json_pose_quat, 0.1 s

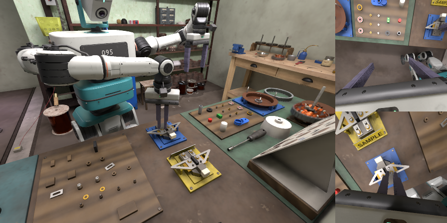R 423 75 43, 0 0 -100, -74 -67 0, 16. L 315 401 219, 0 0 -100, 0 -100 0, 128. Base. Camera 832 -282 444, -62 59 -52, 68 74 2
{"right": {"position": [0.423, 0.075, 0.043], "rotation": [0.001, 0.914, -0.407, 0.001], "gripper": 0.016}, "left": {"position": [0.315, 0.401, 0.219], "rotation": [0.000, 1.000, 0.000, 0.000], "gripper": 0.128}, "base": [0.000, 0.000, 0.000]}

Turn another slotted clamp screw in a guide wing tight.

{"right": {"position": [0.421, 0.072, 0.043], "rotation": [0.000, 0.984, -0.180, 0.001]}}
